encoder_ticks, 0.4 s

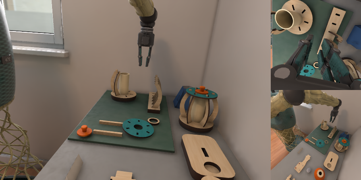R joints 118 2 61 80 -55 -72 -14, 761 192 234, -1 -1 -100, 98 -20 -1, 22. Torso joints 601. Camera 624 -708 389, 11 94 -32, 99 -9 7
3391,2075,2747,2957,1419,1226,1890,22,601

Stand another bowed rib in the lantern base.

3411,2024,2657,2871,1511,1253,2350,22,601
